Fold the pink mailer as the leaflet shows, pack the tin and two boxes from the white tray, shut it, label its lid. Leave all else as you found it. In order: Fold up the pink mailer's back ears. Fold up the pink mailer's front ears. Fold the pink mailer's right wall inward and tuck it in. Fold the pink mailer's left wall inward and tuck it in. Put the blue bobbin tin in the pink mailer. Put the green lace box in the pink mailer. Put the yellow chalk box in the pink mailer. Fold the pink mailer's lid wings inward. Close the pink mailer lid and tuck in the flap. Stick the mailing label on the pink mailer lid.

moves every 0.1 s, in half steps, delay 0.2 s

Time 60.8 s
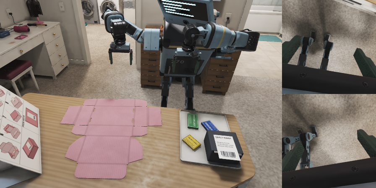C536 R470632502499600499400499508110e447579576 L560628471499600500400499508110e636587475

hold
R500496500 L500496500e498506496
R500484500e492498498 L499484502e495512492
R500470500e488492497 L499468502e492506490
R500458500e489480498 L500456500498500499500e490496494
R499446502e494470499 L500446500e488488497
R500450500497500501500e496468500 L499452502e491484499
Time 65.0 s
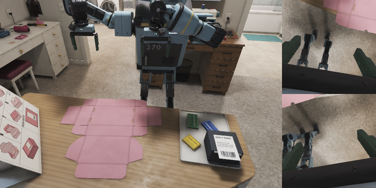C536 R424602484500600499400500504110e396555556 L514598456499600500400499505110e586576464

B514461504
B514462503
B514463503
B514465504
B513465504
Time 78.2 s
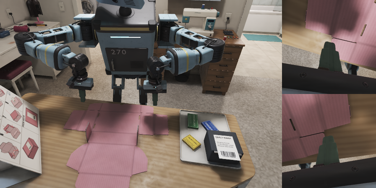C536 R422655440495599492400495507000e354590472 L519655432504600491400505507000e590592461

hold
hold
hold
R502522501 L501522503
R506544501 L499544502
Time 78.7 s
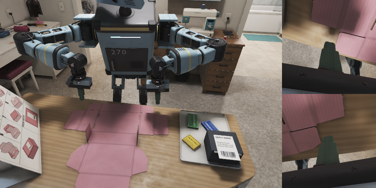C536 R420656443494600493400495507000e353590474 L521656435505600493400505507000e592593462

R506554501 L498554503
R506552501 L498550503
R503544502 L500544504
R502532501 L499534502
R500518500 L500520500
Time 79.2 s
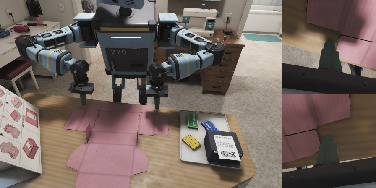C536 R421667443494600494400495507000e354596473 L521666436505600493400505507000e592598462

hold
hold
R513506501e512496488 L487504502
R524502498500498500500 L476500502
R526498499500498493500 L476496502500500504500
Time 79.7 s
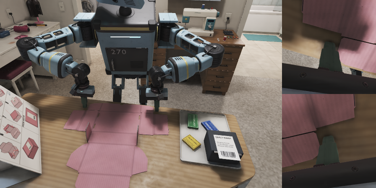C536 R421670443494600493400495507000e355597472 L521670436504600493400505507000e591601462

R514492499499500486500 L487492499499500513500
R512484500498500476500 L488484500500500523500
R513478501498500468500 L487476502501500533500e539496532
R518474501498498464500 L482472503503500539500e545496538
R523470500497498461500 L477470503502500540500
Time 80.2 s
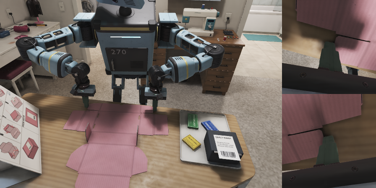C536 R424669443502600493400503507000e353597474 L518668436498600493400498507000e592601463

R532470500498498460500 L468470502503502539500
R539474500499498462500 L460474504504502537500
R549482499499500467500 L451482504502500532500
R551488495499500474500 L451488501501500526500
R553492496500500488500 L447492504500500512500
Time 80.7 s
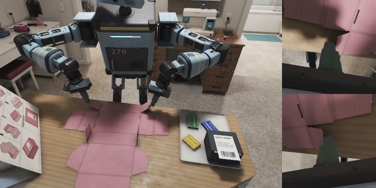C536 R429661443533594491406534506000e345597485 L513660437466594496406466507000e602601472

R558500497500500504500e540498444 L444500504499500497500
R557508494500500516500e556494429 L442508503497500485500e438494443
R554516495500500523500e571496423 L445518503498500476500e424490437
R549526496501500531500e584498420 L450526503498500468500e409492437
R544532496501500533500 L455532501499500467500e405496444
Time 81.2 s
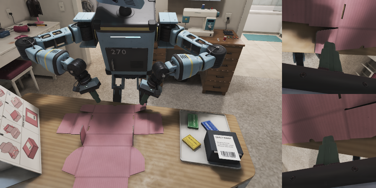C536 R444660442538592490408539506000e353598475 L498660438461592496408461507000e593603464

R530532497501500522500 L471532502499500478500
R514528499 L487528502
R503518502 L496518502
hold
hold
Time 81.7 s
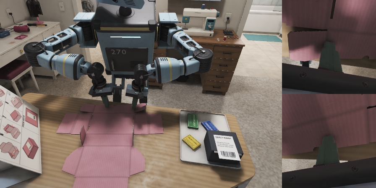C536 R454668441519598492402519506000e370599460 L489668438481598495402481507000e575603453

R465482489499494509500 L477500496500492500500
R427466478500488516500 L458500492500486500500
R404468481500490512500 L468510495500490500500
R397482490501496505500e433478555 L489520498
R393488497502498504500e425482568 L500518500
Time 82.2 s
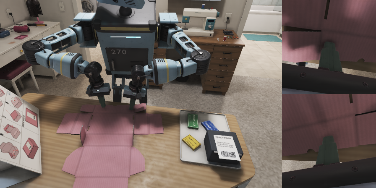C536 R446665439513599492401513502000e366596462 L484668438481598494402481502000e571604451

R394494498e433488570
R406504498e442500568
R425514498499500497500e457506558
R454534499500500496500
R478548498500500496500
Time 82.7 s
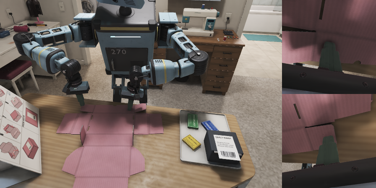C536 R419662438511599493401511500000e348593480 L483669437481598493402481500000e569605451

R492534498
R497512498
hold
hold
hold
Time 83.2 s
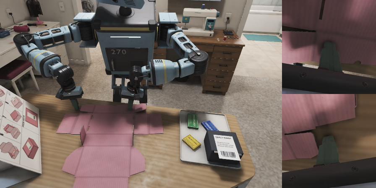C536 R412670438514599493401514499000e345596485 L483669437481598493402481500000e569605451

hold
hold
R502500497
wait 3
R513500498501500491500
R526498499501500482500
R526490499502500478500
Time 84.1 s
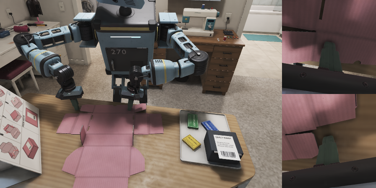C536 R412669438514599493401514500000e345596485 L483669437481598493402481500000e569605451

R520480498501500475500
R522474499499500474500
R526474499499500474500 L500516500500500500500
R533476499500500477500
R542480499501498479500
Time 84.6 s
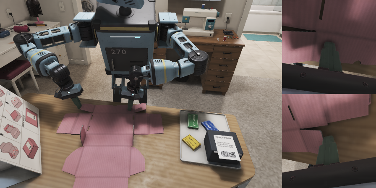C536 R417665438532594493405532500000e342597489 L483669437481598493402481500000e569605451

R542484499501498487500
R542486499501500494500e509494480
R547492500499500502500e521492464
R550500497498500511500
R550508497501500519500
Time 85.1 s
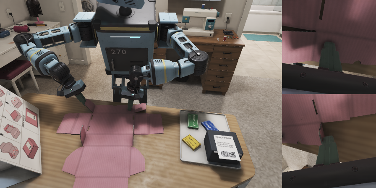C536 R427660438546589493411546500000e343597488 L483669437481598493402481500000e569605451

R552514498501500526500
R550526497500500532500
R546534497497500533500
R529538498499500521500
R514538499500500507500e526512480
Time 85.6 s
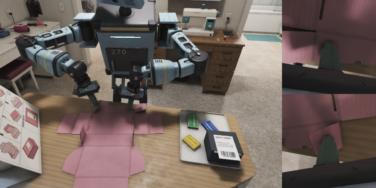C536 R441663438528596493404528499000e356596470 L483669437481598493402481500000e569605451

R503526499e508506495
hold
hold
L518474501501500498500
L541436501e539456509
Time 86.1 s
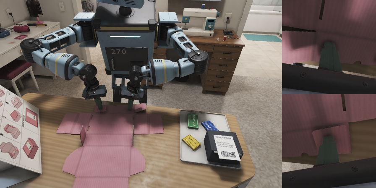C536 R445668438519598493402519499000e364596464 L483669437481598493402481500000e569605451

L574434497500500504500
L598464499501500510500
L609490499501500514500
L599510501501500514500
L564542501501500514500e570518562
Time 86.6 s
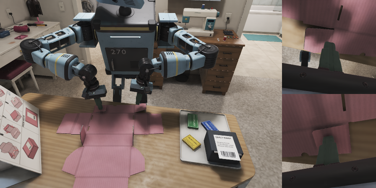C536 R445668438519598493402519499000e364596464 L497658437479597493402478500000e585599457

L523564500502500517500e535530539
L485548498501500519500e508530514
L460514497499500518500
L460488497499500513500
L473474498500500512500
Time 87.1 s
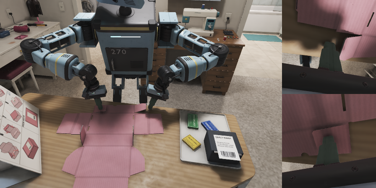C536 R445668438519598493402519499000e364596464 L510667438464593493407464500000e600604471

L473474498501500510500
L472476497500500507500
L467478497500500504500
R501514498 L462482498
L455490497500500496500
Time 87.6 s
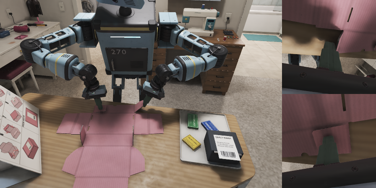C536 R445668438519598493402519499000e364596464 L501662438454589493411454500000e598605469

L451500497500500488500e447490455
L448508497499500481500
L448516497499500474500
L451528497500500468500
L455536497500500468500
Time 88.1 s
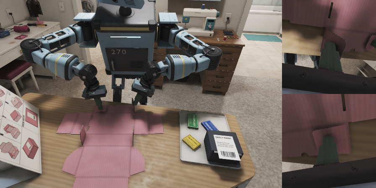C536 R445668438519598493402519499000e364596464 L489660437461592493408461500000e586603459

L470538499501500479500
R503514499 L489534498
R518514506500504500500 L516522500500504500500
R537514512500508500500 L536514502500508500500
R547514518501510498500 L546514504501510498500e540496514
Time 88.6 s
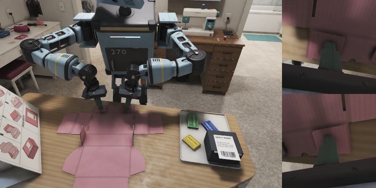C536 R445668438519598493402519500000e364596464 L480668438481598493402481500000e567604450

R547514518499510497500 L546514504501510498500e538494515
R530514513 L530514504
R515514506
hold
hold
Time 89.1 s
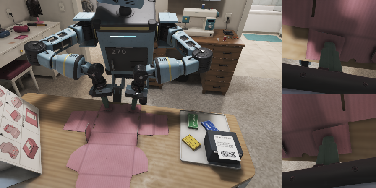C536 R454668441518598490402519507000e371597459 L488668438480598494402481507000e575603453

R506468494502500504500 L499468497501500494500
R507426483504500509510e520450486 L495426497502498489510
R506414478501504510507 L491414495500494493506
R502438480504514505516 L494438499503488499510
R501466475506534497500 L497458501510476511500
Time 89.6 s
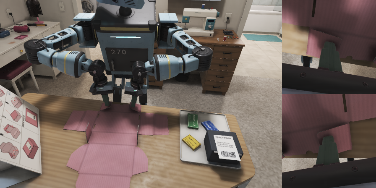C536 R455660439515599492401515507000e373593458 L488660438484599494401485507005e573598451

R501484466509554493526 L503470502516462521527e539500516
R502500464511566490500 L507478504523446532500e558514527
R502506464511572485514e497508501 L508480507528436540519e570526539
R504512465511574485500 L508486507528436540500e570532543
R506516466512570488511 L504492505527442537512e558534543
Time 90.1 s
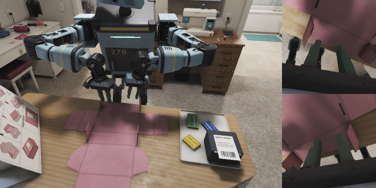C536 R455651431514599494411515543031e375589457 L488648438472596500407473476033e579595454

R510522471512564491500 L502498504530448536500e554532543
R516524472514558492511 L501502503532454533509
R521530473516558493500 L499510502535458532500
R524534470516562493512 L495512501537462531507
R527538470516562493500 L493516500540466531500
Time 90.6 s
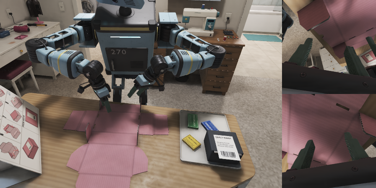C536 R457656423521598495456513589066e377593456 L489646439441581502445462425068e594604465

R526536471515558495500e533520487 L491522499542468532508
R516532484509536496500e524512491 L488530500544468535500
R505528496503512499500 L487538499546470536500
R499526502 L486548501533480531500
R500526500500500500500 L481554501516490524500
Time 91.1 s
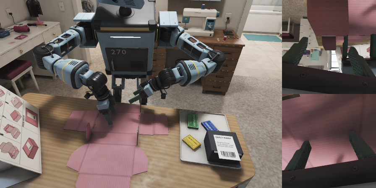C536 R464665416524597499505500600078e384599452 L487651439418557506483486403083e600615474

R500526500 L465550500506496517500
R500528500 L453542498502500513500
R500528500 L465518484502500508500
L486494469504500505495
L495474458510500506500
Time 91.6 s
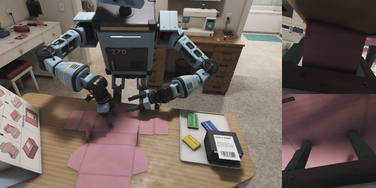C536 R464669416524597499506500600078e385601453 L479663439408538506493500400083e594631477

R500528500 L496466451515500506496
L498472441515498506500
L495480434514498508494
L495494430509500508500e461504472
L497510426501502505497
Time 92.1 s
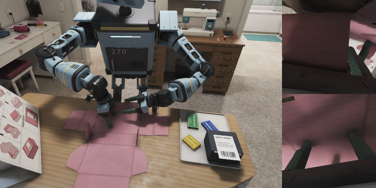C536 R464669416524597499507500600078e385601452 L477657430406532509494510401076e588632473

L498524436495502504500
L497532450491500504500
L498534460486500504500
L501528470485502503500
L509492480486500496500
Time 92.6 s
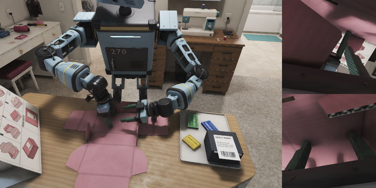C536 R464669416524597499507499600078e385601452 L476657413404528509494513401067e578633466

L519462479490498489519
L522454455494500490500
L518474434501502491538
L517490420505502491500e450464459
L516500421505500491512e440466460
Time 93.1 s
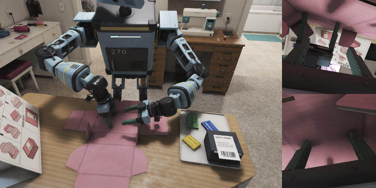C536 R464669416524597499507499600078e385601452 L479653405407535507494505400083e577628462

L506528446504500498500e443492475
L493554473505500503500
L474560494504498505500
L459538503501498505500
L468514518503498506500
